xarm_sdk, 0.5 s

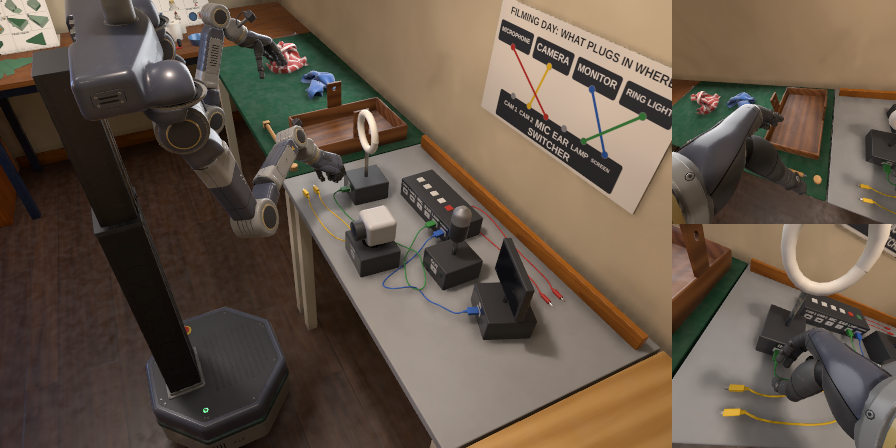R 504 41 98, 6 25 -97, 97 -24 0, 22, tips 15 28 124, 24 65 125, 6 65 126, -10 40 66, -21 39 60. L 441 331 361, 24 -35 -91, -82 -57 0, 96, tips 15 12 123, 21 -106 124, 4 -106 125, -13 -107 122, -28 -104 102. Base. Camera 23 -1111 1011, 30 68 -67, 91 -41 -1
right.set_servo_cartesian([504.3, 40.9, 98.3, 180.0, -15.1, 75.9])
right.set_gripper_position(198)
right.move_thumb(15.1, 28.0, 124.2)
right.move_index(24.1, 65.4, 125.3)
right.move_middle(6.2, 65.4, 125.6)
right.move_ring(-9.8, 39.8, 65.7)
right.move_little(-20.8, 39.2, 59.8)
left.set_servo_cartesian([441.1, 331.3, 360.8, -179.8, -25.0, -55.2])
left.set_gripper_position(850)
left.move_thumb(15.0, 12.0, 123.1)
left.move_index(21.1, -105.7, 124.2)
left.move_middle(4.0, -106.2, 125.3)
left.move_ring(-12.5, -106.9, 121.5)
left.move_little(-28.1, -104.4, 102.2)
base.move(0.0, 0.0, 0.0)

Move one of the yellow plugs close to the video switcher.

right.set_servo_cartesian([486.0, 95.8, 54.4, 180.1, -14.1, 92.5])
right.set_gripper_position(199)
right.move_thumb(15.4, 27.6, 124.4)
right.move_index(23.5, 65.0, 125.7)
right.move_ring(-9.9, 40.3, 65.5)
right.move_little(-20.4, 39.2, 60.0)
left.set_servo_cartesian([441.3, 331.6, 360.6, -179.8, -25.0, -55.3])
